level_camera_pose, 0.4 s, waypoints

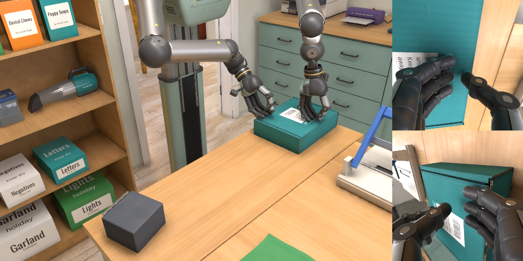R 219 611 1101, 49 68 -55, -46 73 50, 16, tips 0 -18 145, 23 16 146, 0 16 147, -23 16 147. L 378 619 1056, 12 99 -13, 66 -17 -73, 9, tips 0 14 145, 23 -13 147, 0 -13 147, -23 -13 147. Base. Camera 706, -4 52 85, 100 7 0
R555653525549568445454573550016t500500500i500500500m500500500r500500500 L594655514512599487566483427009t500500500i500500500m500500500r500500500 B500500500

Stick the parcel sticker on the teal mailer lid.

R555655525549568445454574550016m500501500 L594656514512599488566483427011i500497500m500498500r500498501
